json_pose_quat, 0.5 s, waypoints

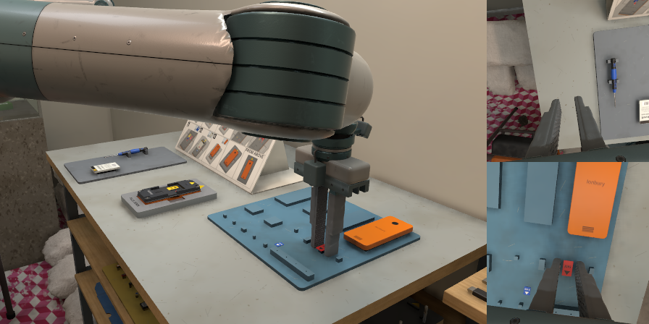R 461 -608 21, 0 0 -100, -46 -89 0, 24. L 733 172 158, 0 -1 -100, -42 -91 1, 23. Base. Camera -183 -811 402, 82 47 -33, 50 -87 0
{"right": {"position": [0.461, -0.608, 0.021], "rotation": [0.000, 0.972, -0.236, 0.000], "gripper": 0.024}, "left": {"position": [0.733, 0.172, 0.158], "rotation": [0.003, 0.976, -0.216, 0.000], "gripper": 0.023}, "base": [0.000, 0.000, 0.000]}

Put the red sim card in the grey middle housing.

{"right": {"position": [0.461, -0.608, 0.020], "rotation": [-0.001, 0.972, -0.236, -0.001], "gripper": 0.018}, "left": {"position": [0.733, 0.171, 0.158]}}
